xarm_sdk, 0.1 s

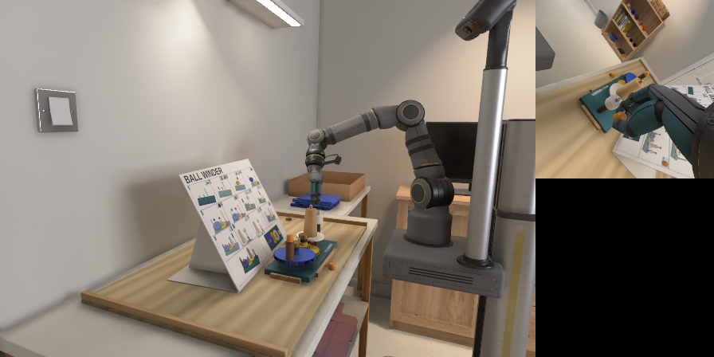R 401 136 147, 1 0 -100, -21 98 -1, 9, tips 13 29 104, 20 52 105, 5 50 105. Base. Camera 68 1223 391, 42 -90 -15, -91 -42 1
arm.set_servo_cartesian([401.3, 135.6, 146.5, -179.7, 0.4, -167.8])
arm.set_gripper_position(98)
arm.move_thumb(13.3, 29.0, 103.9)
arm.move_index(20.3, 52.0, 105.1)
arm.move_middle(4.6, 49.9, 104.6)
base.move(0.0, 0.0, 0.0)

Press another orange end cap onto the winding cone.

arm.set_servo_cartesian([390.1, 199.4, 175.2, -180.1, 0.2, -158.3])
arm.set_gripper_position(0)
arm.move_thumb(14.8, 43.9, 98.2)
arm.move_index(19.2, 43.9, 102.1)
arm.move_middle(5.2, 43.7, 101.7)
